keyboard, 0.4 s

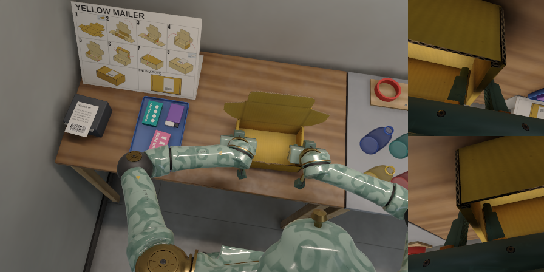R 332 1132 393, 6 84 54, -99 -1 11, 24. L 119 1131 427, 5 84 55, -99 0 10, 25. Base. Camera 1179, 1 93 36, 100 -1 0

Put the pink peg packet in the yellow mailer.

R> d17 r70 s19 k5 q15 j1 z7 L> a65 r63 s15 k15 e3 j2 z59
